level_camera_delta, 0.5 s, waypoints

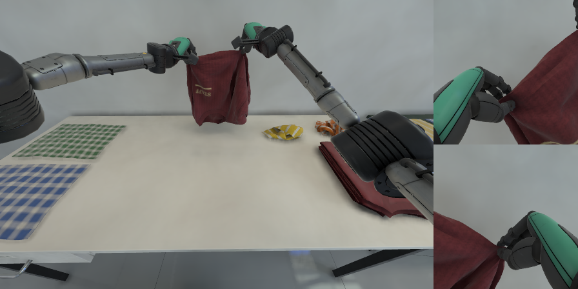R 104 78 682, -15 62 77, -12 -78 61, 0, tips 16 39 123, 22 50 126, 3 45 125, -12 47 122, -28 49 109. L -104 119 685, 20 63 75, -16 78 -61, 2, tips 20 -43 123, 25 -61 126, 3 -59 126, -13 -54 123, -28 -55 109. Base. Head 0 31. Camera 1285, 0 64 77, 100 0 0

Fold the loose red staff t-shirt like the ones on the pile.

R500499504500500500501t503531484i496478490m502492496r500500500l500500500 L499501503500500500498t500469484i495521491m501511495r500501500l500501500 B500500500 E500500
